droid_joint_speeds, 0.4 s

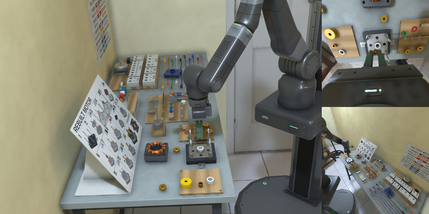R joints 8 41 92 0 47 38, 520 -129 104, 0 0 -100, -73 -69 0, 14. Torso joints 492. Base. Camera 1355 616 826, -58 -66 -47, -71 70 -9

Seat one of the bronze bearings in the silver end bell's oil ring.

[0.03, 0.12, 0.07, 0.00, -0.19, -0.04, 0.93, 0.000, 0.000, 0.000, 0.000]
